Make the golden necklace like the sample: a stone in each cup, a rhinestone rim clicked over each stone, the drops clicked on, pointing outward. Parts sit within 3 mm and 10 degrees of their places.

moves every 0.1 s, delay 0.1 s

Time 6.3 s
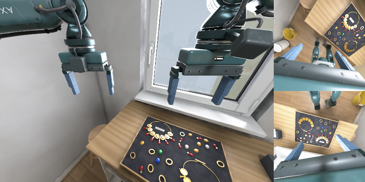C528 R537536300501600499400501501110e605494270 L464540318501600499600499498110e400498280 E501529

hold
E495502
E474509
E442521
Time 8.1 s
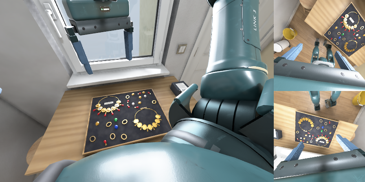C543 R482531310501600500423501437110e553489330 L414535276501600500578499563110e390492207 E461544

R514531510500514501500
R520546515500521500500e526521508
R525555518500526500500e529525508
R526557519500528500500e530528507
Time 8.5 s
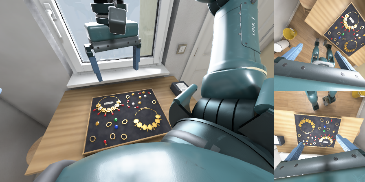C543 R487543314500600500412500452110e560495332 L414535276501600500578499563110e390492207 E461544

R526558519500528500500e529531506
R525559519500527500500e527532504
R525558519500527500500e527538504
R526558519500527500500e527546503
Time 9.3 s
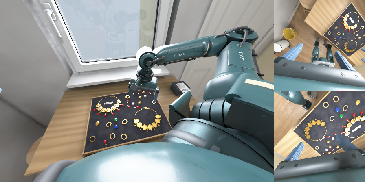C543 R509592329500600499405500531110e584527334 L414535276501600500578499563110e390492207 E461544

R526556519501527499500e517523488 Le500500500
R524552518501525499500
R519542514500520500500
R514530510500514500500
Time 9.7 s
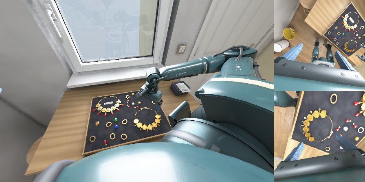C543 R520616337500600500424500565110e591538330 L414535276501600500578499563110e390492207 E461544

R508516506500508500500
R503506503
hold
hold
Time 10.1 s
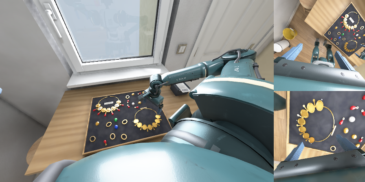C543 R524624340500600500433500575110e592539329 L414535276501600500578499563110e390492207 E461544

hold
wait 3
R499502506500502500460
R498504514500506500460
R496508531500512500460
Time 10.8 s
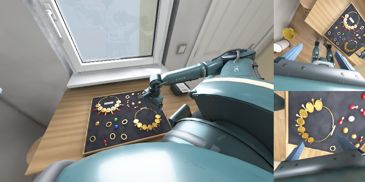C543 R523625342500600500435500576103e592539330 L414535276501600500578499563110e390492207 E461544

R495511546500517500460
R494514555500520500460
R494515557501521500460
R493515559501521500460
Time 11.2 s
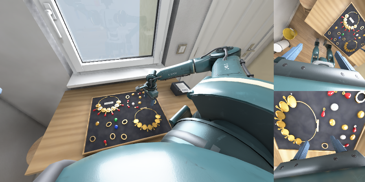C543 R521630361500600499456501590067e584539335 L414535276501600500578499563110e390492207 E461544

R493514558501521501500
R494514557500521500500
R495513554500520500500
R496510543501516500500
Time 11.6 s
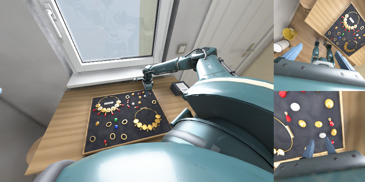C543 R518636385500600499485501599032e570542343 L414535276501600500578499563110e390492207 E461544

R497507530501511500500
R498504516501506500500
R500502507
hold
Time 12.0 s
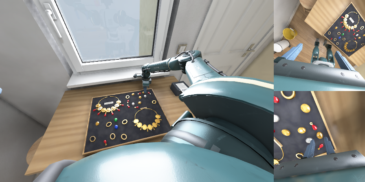C543 R517639396500600500499500600032e560546346 L414535276501600500578499563110e390492207 E461544

hold
R500500500
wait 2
R496508500500491500500
R492515500500483500500
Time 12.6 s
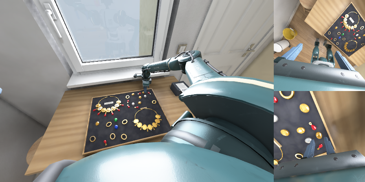C543 R517639396500600500498500600032e559546346 L414535276501600500578499563110e390492207 E461544

R492515500500484500500
R496510501500491500500
R499507500500496500500
R500505500
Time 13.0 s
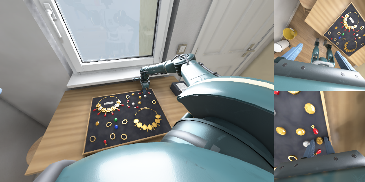C543 R514644396500600500479500598032e556550346 L414535276501600500578499563110e390492207 E461544

R499503500
R500503500
hold
hold
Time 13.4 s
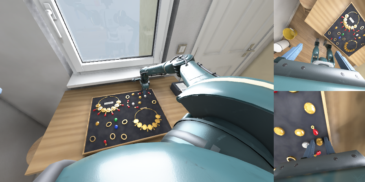C543 R514646396500600500478500598032e555551346 L414535276501600500578499563110e390492207 E461544

hold
R500502500
R500503500
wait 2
R500500500
R500497500
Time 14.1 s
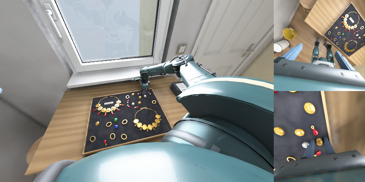C543 R514646396500600500479500598032e554551346 L414535276501600500578499563110e390492207 E461544

R500496500
hold
hold
hold
R500500500500500500483
